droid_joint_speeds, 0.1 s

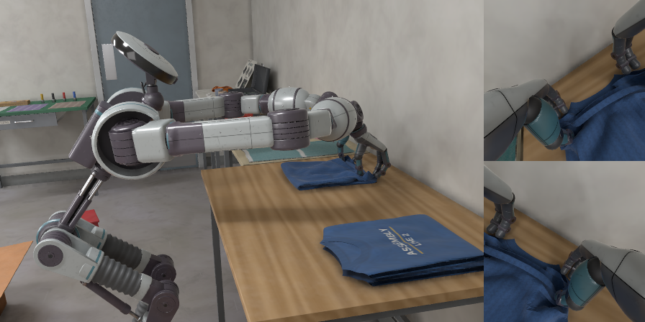R joints 132 26 -100 75 71 -66 60, 957 -65 38, -11 2 -99, 99 -8 -11, 40, tips 22 28 153, 30 88 155, 6 88 154. L joints 124 32 -85 74 -113 69 -138, 968 139 35, -12 1 -99, -99 6 12, 39, tips 22 -28 153, 30 -88 154, 6 -88 154. Torso joints 267. Base. Camera 169 -1647 608, 18 94 -28, 98 -20 -5

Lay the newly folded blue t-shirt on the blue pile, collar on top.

[0.01, 0.01, -0.03, 0.05, -0.10, 0.01, 0.06, 0.67, 0.000, 0.000, 0.000, 0.000, 0.000, 0.000, 0.000, 0.000, 0.000, 0.01, 0.00, -0.01, 0.01, -0.03, 0.00, 0.01, 0.67, 0.000, 0.000, 0.000, 0.000, 0.000, 0.000, 0.000, 0.000, 0.000, 0.000, 0.000, 0.000, 0.00]
